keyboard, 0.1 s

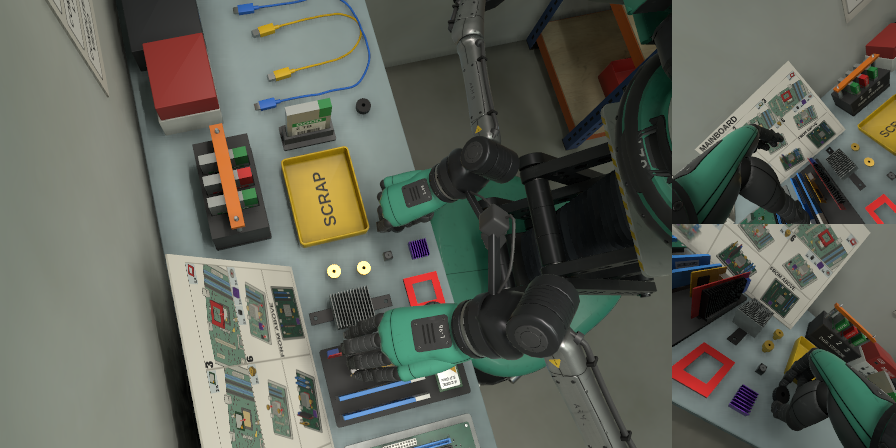R 157 996 264, 0 100 0, -97 0 -24, 11, tips 14 28 124, 15 63 125, 7 45 63, -10 43 56, -22 41 51. L 121 779 71, 0 100 0, 99 0 14, 96, tips 15 12 123, 21 -106 124, 4 -106 125, -12 -107 122, -28 -104 102. Base. Camera 1026, 6 96 26, 100 -6 0

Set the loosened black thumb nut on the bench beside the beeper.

R> f3 x11
